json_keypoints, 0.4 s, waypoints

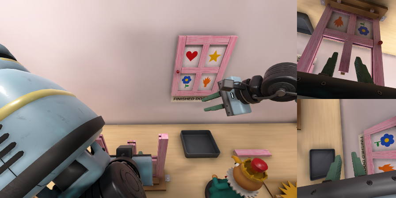R 552 -218 1047, 50 45 -74, 78 14 61, 25. L 380 47 1003, 69 0 -72, -1 100 -1, 42. Base. Camera 187 -1 1355, 79 -1 -61, -1 -100 0
{"right": {"points": [492.1, -271.8, 1135.8, 534.5, -221.1, 1033.2, 569.9, -214.9, 1060.8]}, "left": {"points": [297.4, 46.7, 1090.3, 379.7, 78.1, 1003.2, 380.5, 16.3, 1003.6]}, "base": [0.0, 0.0, 0.000]}

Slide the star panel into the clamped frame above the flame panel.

{"right": {"points": [492.3, -271.8, 1135.9, 534.7, -221.2, 1033.1, 570.0, -215.0, 1060.8]}, "left": {"points": [306.4, 43.1, 1148.6, 365.0, 56.8, 1042.7, 375.2, 16.8, 1051.6]}, "base": [-0.2, 0.0, 0.000]}
